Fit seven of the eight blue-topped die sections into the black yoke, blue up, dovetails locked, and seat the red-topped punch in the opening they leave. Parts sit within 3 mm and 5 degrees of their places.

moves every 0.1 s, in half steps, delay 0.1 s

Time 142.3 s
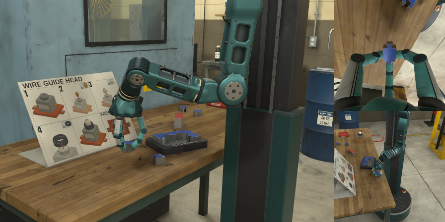C513 R474590519500600501559500419025t500478651i520511651m485509649e547544509

R583500617504534499500t501534479i463473467m526487483
R582502619505532497500t501534478i463473466m526487483
R582504619503532496500t501534478i463473466m526488483
R583506617502534498500t501533478i463473466m526488483
R583510617504534499500t501533479i463473467m526488484
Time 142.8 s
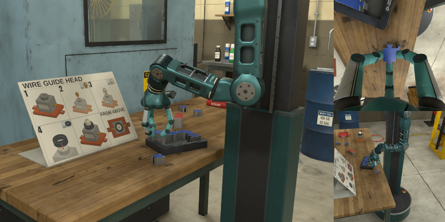C513 R496590550502600501533500405025t500478651i520511651m485509649e560544508

R581512614504532499500t501533479i463473467m526488484
R569512600503526496500t501533479i464473466m525488484
R556512581503522496500t501533479i464473466m525489484
R542512560504518499500t501533479i464473467m525489485
R531512544504512499500t502533479i464473468m525489485
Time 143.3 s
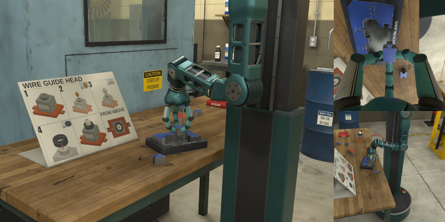C513 R514593575503600501508501400025t500478651i520511651m485509649e556544507

R519512530502508498500t502533479i464473468m525489485
R513510519t502533479i464473468m524489486
R506506509t502533479i464473467m524490486
R503502505502502500500t502533479i464472467m524490486
Rt502533479i465472468m524490486
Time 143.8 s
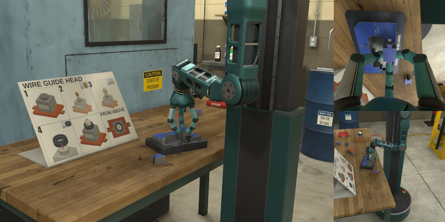C513 R518596581503600502503501400025t500478651i520511651m485509650e554544508

Rt502533479i465472468m524490487
Rt502533479i465472468m523490487
Rt502533479i465472468m523490487
R500500500500500498500t502533479i465472468m523491487
R500502500499500496500t502533479i465472468m523491487
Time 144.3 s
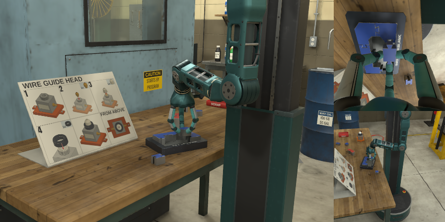C513 R518596581503600502503502400025t500478651i520511651m485509650e554544508

R500504498499502496500t502533478i465472467m523491487
R500506498t502533479i465472468m523491488
R502508500498500498500t502533479i465472468m522491488
R502508500t502533479i465472468m522492488
R500506500t502533479i465472468m522492488
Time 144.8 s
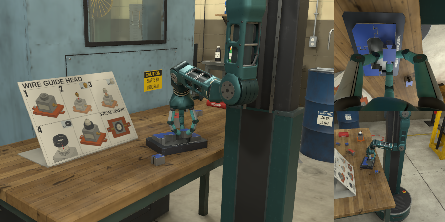C513 R518598581506600501502501400025t500478651i520511651m484509650e554544509

R500506500t502533479i465472468m522492488
R500506500t502533478i466472468m522492488
R500504500t502533478i465471467m522492488
Rt502533479i465471468m522492489
Rt502533478i466471468m522493488
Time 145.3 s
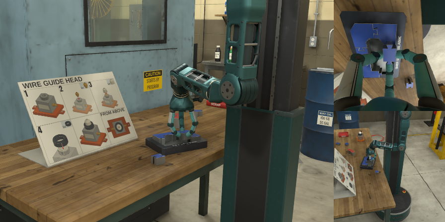C513 R518600581506600501502501400025t500478651i520511651m484509650e554544509

Rt502533479i466471469m522493489
Rt502533478i466471468m522493488
R500504500499500504500t502533479i466471468m522493489
R502508500499500506500t502533479i466471468m522493489
R502512498t502533479i466471468m522493489
R500514498t502533479i466471468m522493489
R500514498t502533479i466470468m521494489
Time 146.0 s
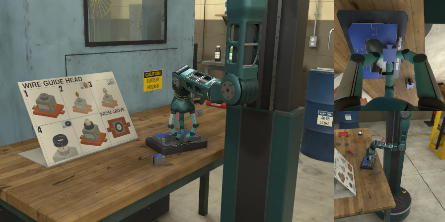C513 R518602581504600500502500400025t500478651i520511651m484509650e554544509

R500510500t502533479i466470467m521494489
R500508500t502533479i466470468m521494489
R500506500t502533479i467470468m521494489
Rt502533479i467470468m521494489
Rt502533479i467470468m521494490
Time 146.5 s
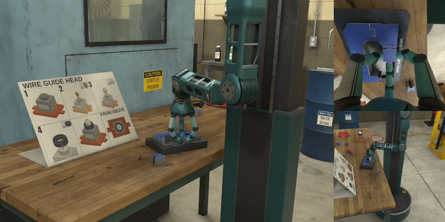C513 R518605581504600500502500400025t500478651i520511651m484509650e554544509

Rt502533479i467470468m521495490
Rt502533479i467470468m521495490
R500500500t501526485i470477476m516495492
Rt500509496i490490495m506499498
R500500500t500499500i500500501m499500500
Rt500499500i501501500
R500502500t500499500i501501500m498501500
Rt500499500i501501499m498501500
Rt500498499i501501499m498501500
R502498500
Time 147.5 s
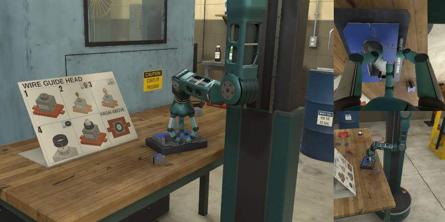C513 R518605581504600500502500400032t500475652i523513651m482510651e554544509

R500486500t500492500i507504500m491505501
R500474500t500493501i508504501m490506501
R500466498t500494501i506503501m491505501
R499462496m495503501
R489458480500498500500
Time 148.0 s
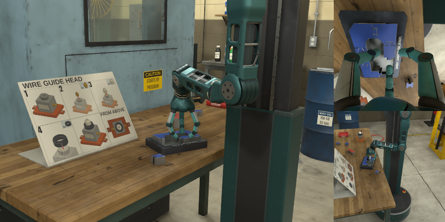C513 R518599581504600500502500400050t500467652i530517652m472516652e554544509

R475456457500496502500i500500501
R459466425500494502500
R442480402500490502500
R436496391498490502500
R438508391497490504500t500499501
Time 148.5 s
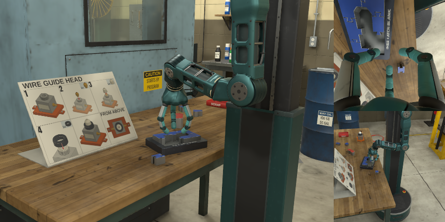C513 R508591564502600501508501400051t500466652i530517653m471517652e559544505

R448518407497490504500
R458526427497492504500
R469528448
R478528464498498502500
R485524479
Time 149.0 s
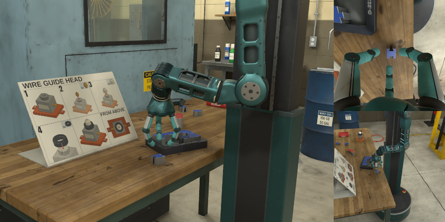C513 R497596544500600501514501401052t500465653i530517653m471517652e563544507

R494518489498498500500
R499510496
R498506500
hold
R500500500
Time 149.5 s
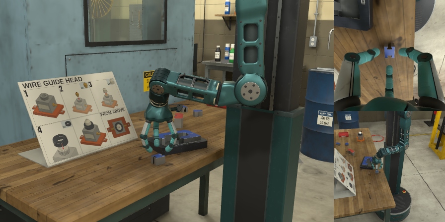C513 R496600542500600500515500401052t500465653i530517653m471517652e562544508

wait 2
R500508500t500504500i497498500m502499500
R500518500500498502500t500506500i495497500m504498501
R498530498t500506499m504498500
R500536498500498500500t500506500i495497500m504498500
R500532500t500506500i495497500m505497500
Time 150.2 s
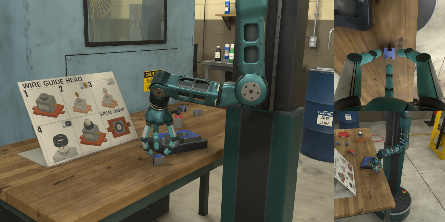C513 R496603541500600500516500401043t500470653i526515653m474515653e563544508

R500522500i495497500
R500512500t500506500i495497500m505497500
Rt500501500i500500499m505497500
Ri500500499m505497499
Rt500508497i491495496m508496497
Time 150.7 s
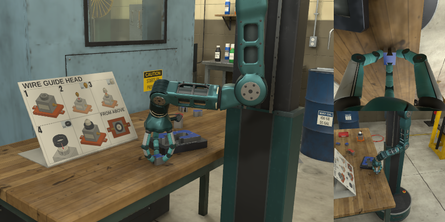C513 R496608541500600500516500401032t500476653i522513653m479512653e562544508

R500500500t500521490i475485487m521488487
Rt500528485i467481479m529483480
Rt500526486m527484481
Rm526485483
Ri469481480m525486484
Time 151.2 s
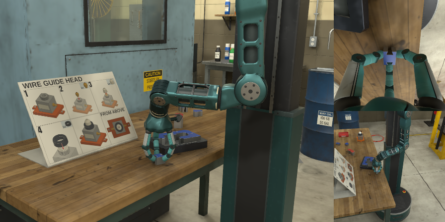C513 R496608541500600500516500401027t500478652i521512652m484509651e562544508

Ri469481480
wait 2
R500492500i469481480
R500484500i470481480
R500476500i470480480
R502468500t500526486i470480480
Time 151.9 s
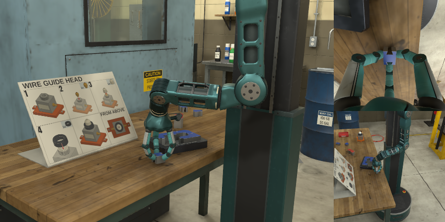C513 R496607541500600500516500401026t500478652i520512652m484509651e562544508

R504452509i470480480
R510438524500502500500t500527485i468479478m526485483
R525436555500508498500t500530483i465477474m529483479
R540444584501510496500t500533480i462475470m532481475
R547464602503512496500t501535478i461474467m533481473
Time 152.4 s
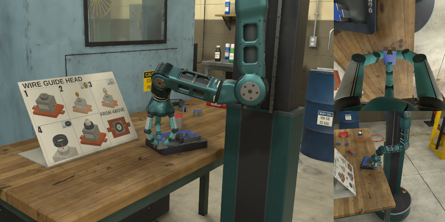C513 R498594547500600500514500401026t500478652i520512652m484509651e562544507

R548486606503512496500i461474467
R542504593503510496500i461474467m533481474
R535514575502508498500i461474467
R525518555502506498500t501534478i461474467
R517520540502504498500t501534478i461474467
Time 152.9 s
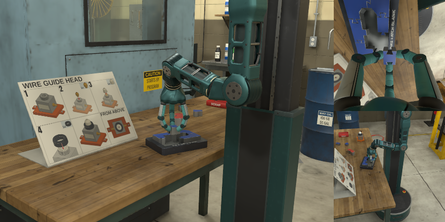C513 R509591571502600500505500400025t500478652i520512652m485509650e556544508

R510518522t501534478i461473467
R506516511t501534478i461473467
R501510504t501534478i461473467m532482475
R500504502t501534478i461473467
Rt501535478i461473466
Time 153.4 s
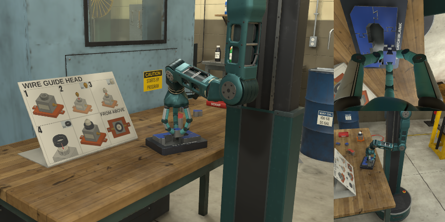C513 R512596577503600501503501400025t500478652i520512652m485509650e554544509

Rt501534478i461473466
Rt501534478i461473466
Rt501534478i461473466m531482476
R500500500t501534478i461472466
R500502500500502498500t501534478i461472466
R500506500t501534478i461472466
R500506500t501534478i461472466m531482477
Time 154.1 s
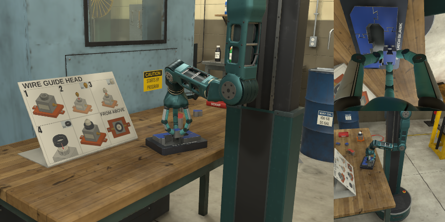C513 R512596577504600501502501400025t500478652i520512652m485509650e554544509

R500506500t501534478i461472466
R500508500t501534478i461472465m530483477
R500508498t501534478i461472465
R500508500t501534478i461472465
R500506500t501534478i461472465
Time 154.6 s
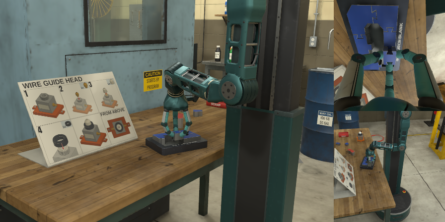C513 R512599577504600501502501400025t500478652i520512652m485509650e554544509

R500504500t501534478i461471465m530483478
Rt501534478i461471465
Rt501534478i461471465
R500498500t501534478i461471464
R500498500500500498500t501534478i461471464
R500504500t501534478i461471465m529483479
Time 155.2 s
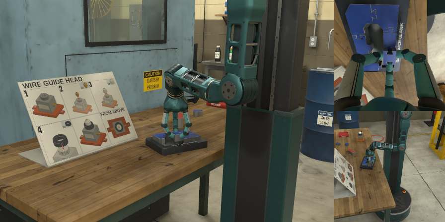C513 R512600577504600501502501400025t500478652i520512652m485509650e554544509

R500510498t501534478i461471465
R500512498500498500500t501534478i461471465
R500514500t501534478i461471464
R500514500t501534478i461471464
R500510500t501534478i461471465m528484480
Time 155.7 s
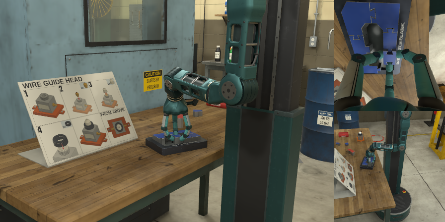C513 R512603577505600501503501400025t500478652i520512652m485509650e554544509

R500506500t501534478i462471465
R500506500t501534478i462471465
Rt501534478i462470464
Rt501534478i461470464
Rt501534478i462470465
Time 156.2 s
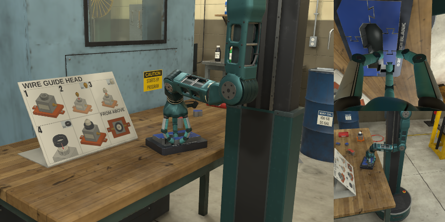C513 R512605577505600501503501400025t500478652i520512652m485509650e554544509

Rt501534478i462470465m528484481
R500500500t501527485i468478477m521488487
Rt500510496i488490494m508496496
R500502500t500499500i500500501m500500499
Rt500499500i501500500m499500500
Rt500499500i501501500m499501500
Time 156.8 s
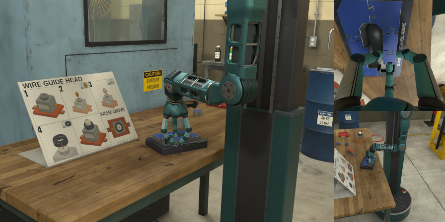C513 R512605577505600502503501400029t500476652i521512652m483510651e554544510

Rt500499500i502501500m499501500
Rt500496499i504502500m494503500
Rt500495500i505503500m492505501
Rt500495500i505503500
R502496500i506504500m495503501
R502484500t500493500i511506501m492504501
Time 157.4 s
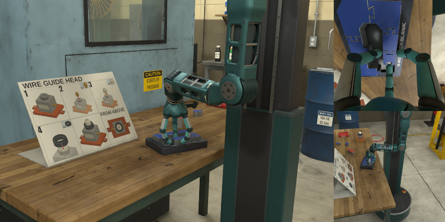C513 R512605577505600501503501400042t500470652i526515652m475514652e554544510

R500472500i507504500
R498464500t500495500i503502500
R496464491500498500500
R486470465500490500500
R473478434500480500500
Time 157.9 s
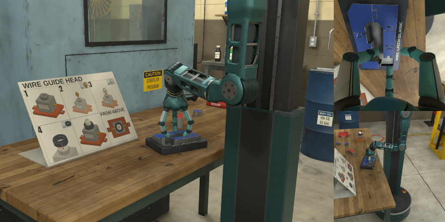C513 R511597576505600502504502400057t500464652i533519652m469518653e554544509

R460486405500470500500
R451490388498464502500
R446494381498460502500
R447496379498460502500
R447498379496460501500
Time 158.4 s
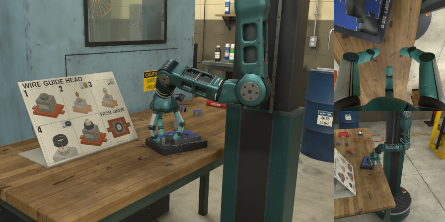C513 R500594549504600504534502406057t500464652i533519652m469518653e563543505

R447500377495460503500
R445500376495460503500
R445502376496460501500
R445502376496460501500
R445502376496460501500
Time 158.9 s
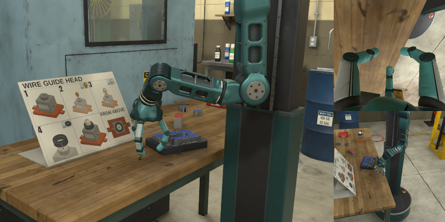C513 R486593517501600503565502424057t500464652i533519652m469518653e563544511

R445502378496462501500
R445502378496462501500
R445502378496460501500
R450502385496462499500
R457502403496470499500
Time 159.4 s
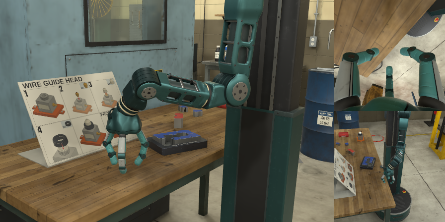C513 R472594486500600502587501451057t500464652i533519652m469518653e548544507

R465502425498476502500
R475500445498482502500
R481500458498486500500
R487500471498490500500
R491500480498494502500
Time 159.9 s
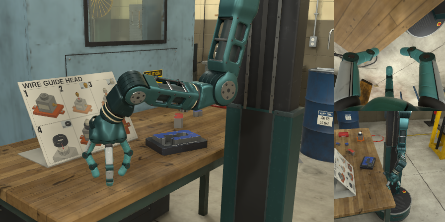C513 R465594469500600501595500468057t500464652i533519652m469518653e537542500

R496500489
hold
hold
hold
B499500499
B496500494
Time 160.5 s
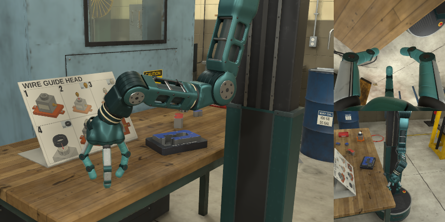C513 R464594467500600500595500470057t500464652i533519652m469518653e536542498

B490500486
B482500476
R501498506 B475501466
B468501456
B462502448
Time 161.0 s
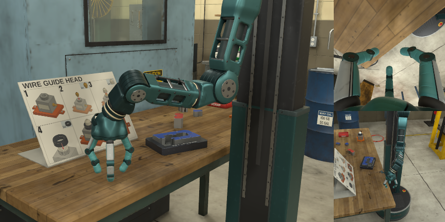C513 R466595480500600500593500463057t500464652i533519652m469518653e539542505

B456503441
B451503434
B447504430
R504498503 B443505425
B439505421
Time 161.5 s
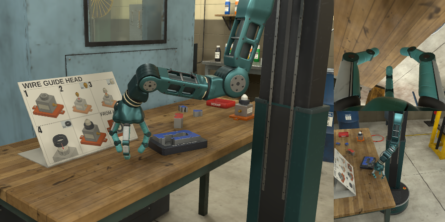C513 R476595521500600500583500444057t500464652i533519652m469518653e552542528

B436506420
R502498498500500500500 B433506416
B432506416
B432506417
B433506416
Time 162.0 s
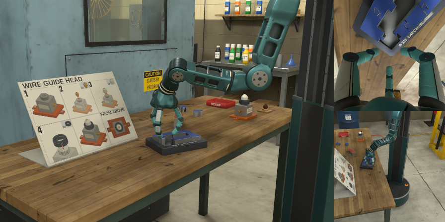C513 R504594572500600500562500421057t500464652i533519652m469518653e578542555

R500500498 B434506418
B435506420
B437506424
B440505428
B444505434
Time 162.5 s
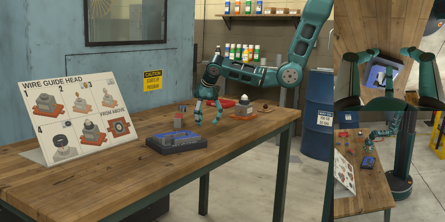C513 R546594612500600500535500406057t500464652i533519652m469518653e612542574

B449504438
B454504445
B460503452
B466503459
R496502499 B472502468
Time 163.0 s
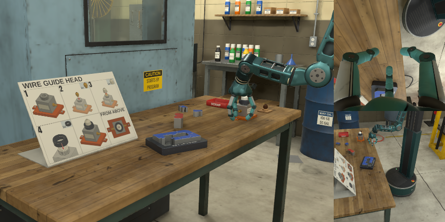C513 R584594631500600500514500401057t500464652i533519652m469518653e640542580

R496502499 B478502477
B485501486
R494500497 B492501493
B500501498
B509501494
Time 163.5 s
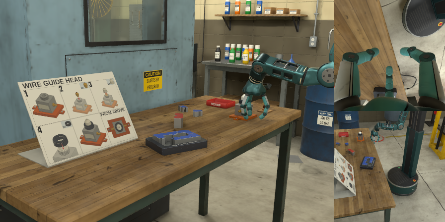C513 R597594635500600500507500400057t500464652i533519652m469518653e652542580

B520501486
B530500475
R495504503 B540499466
R497504506 B548499461
B555498459
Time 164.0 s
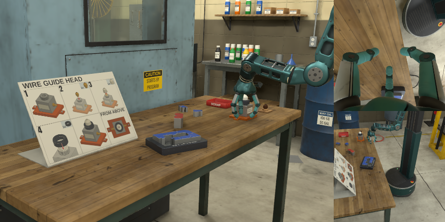C513 R586594643500600500503500400057t500464652i533519652m469518653e641542585

B561497454
B566496452
B569496453
B570496454
B571495455
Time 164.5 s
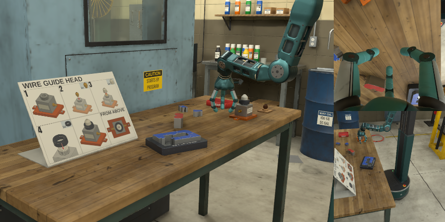C513 R567595669500600500489500401057t500464652i533519652m469518653e615542602

B570495456
B566496461
B561496466
R502498498 B554496470
B547497475
